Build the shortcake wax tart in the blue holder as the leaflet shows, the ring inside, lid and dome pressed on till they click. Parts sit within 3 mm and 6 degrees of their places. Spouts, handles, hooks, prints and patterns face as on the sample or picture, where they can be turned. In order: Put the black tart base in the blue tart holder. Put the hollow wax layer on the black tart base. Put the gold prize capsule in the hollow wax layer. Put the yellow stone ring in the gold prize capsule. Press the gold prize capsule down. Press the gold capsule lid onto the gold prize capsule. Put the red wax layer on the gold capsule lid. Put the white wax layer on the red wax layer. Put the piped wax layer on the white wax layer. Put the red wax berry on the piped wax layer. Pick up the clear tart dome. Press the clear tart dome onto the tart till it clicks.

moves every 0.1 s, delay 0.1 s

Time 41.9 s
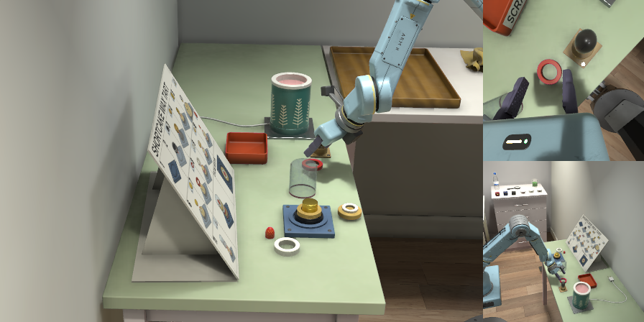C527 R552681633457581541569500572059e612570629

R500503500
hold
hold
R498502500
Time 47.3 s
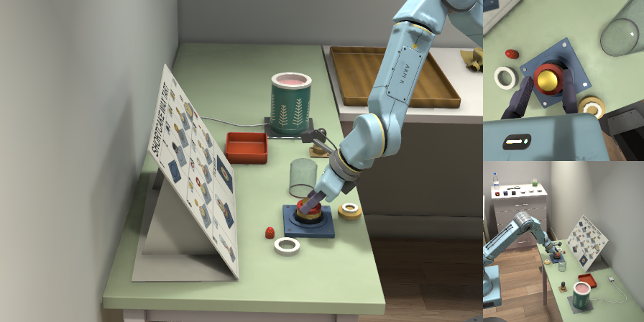C527 R538680570444580521534500594049e602579601

hold
hold
hold
R500499500
R501498502
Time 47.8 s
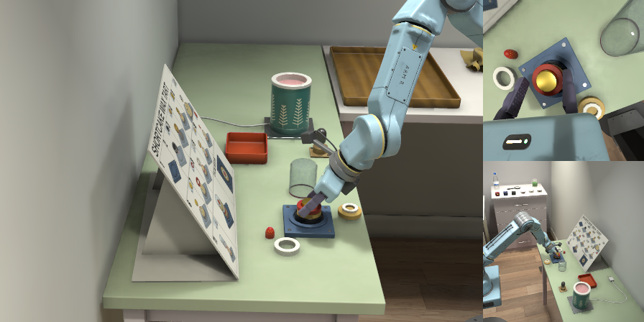C527 R538680570444580520534500594058e602579601

R502496503
R501493502
R500490499e503495504
R497486492500504501500e503497496
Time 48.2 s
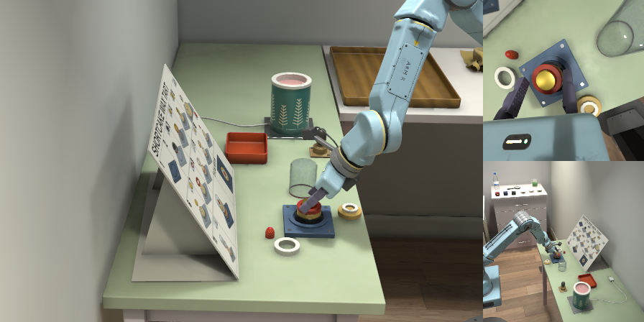C527 R538678571444580521534500594058e603578602

R494485483501509501500e502500483
R493492472502512502500e497509470
R491500466502515503500e493518461
R490505463502517503500e492525457
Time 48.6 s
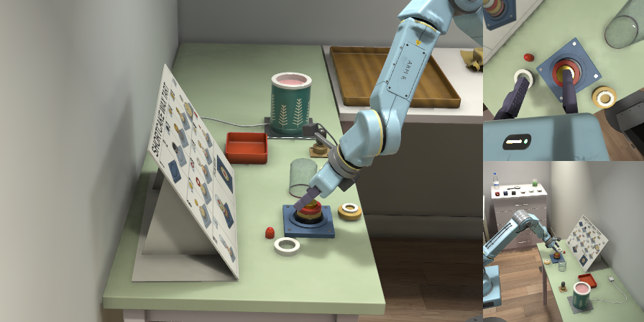C527 R536674562446579529547500588058e604578595

R491506464502517503500e493528456
R492511471502514503500e493530463
R493516478502511502500e493529471
R495516488501506501500e494522483
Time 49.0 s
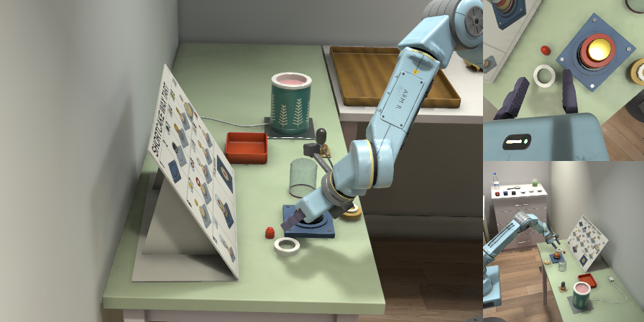C527 R532677548451575544567500575058e601590577

R497512496500502501500
R499506502
hold
R500500500
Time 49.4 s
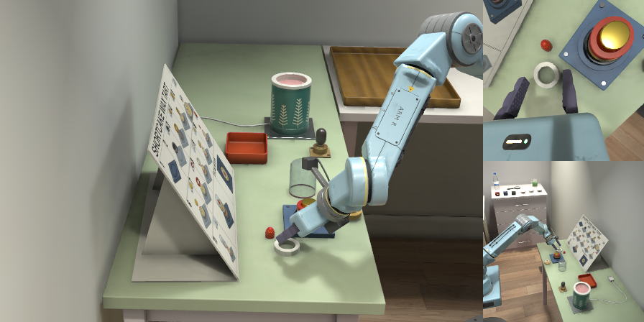C527 R531682546452575546569500572058e599597573

hold
hold
R498502500
R495506499
R493511500
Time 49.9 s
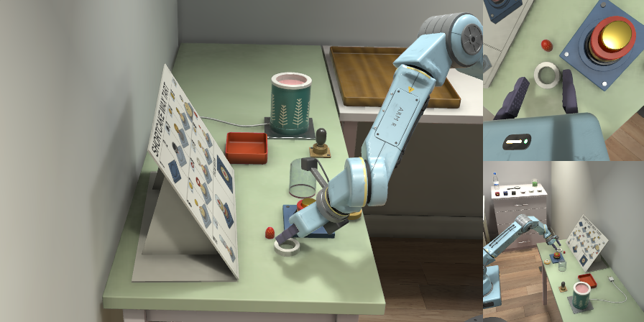C527 R531683546452575546569500572058e599597573

R494514500
R496513500
R498509500
R498504499
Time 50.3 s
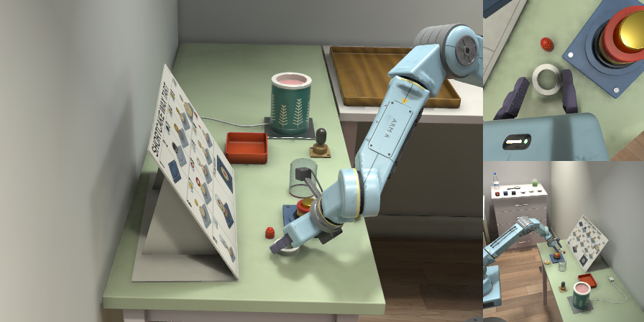C527 R529687546452575546569500572058e597602572

R498501498
hold
hold
R500500500500500500489
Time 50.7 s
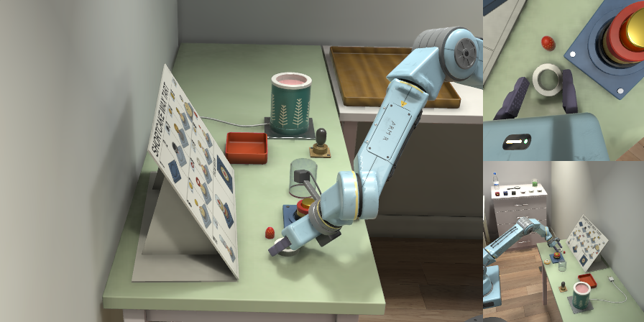C527 R528688546452575546569500572058e597603571

hold
hold
hold
R500499500
R500495500
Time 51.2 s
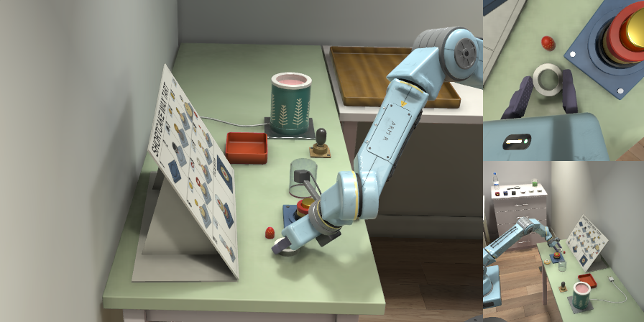C527 R528689546452575546569500572049e597603571

R500488500
R501477504500497500500
R503471509500493500500
R506474517500488500500e507467526
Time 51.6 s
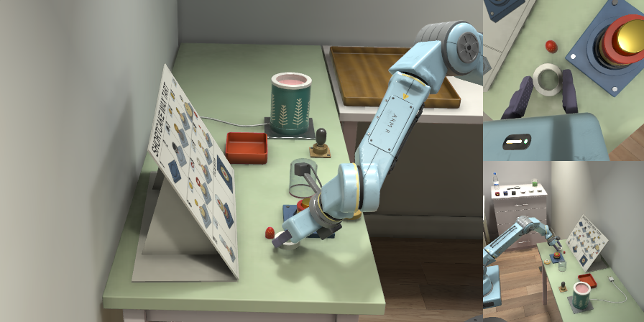C527 R528683546451575545568500573049e598599573

R508483522500484500500e507468533
R508489526500482500500
R509492525500482500500
R510493524500482499500
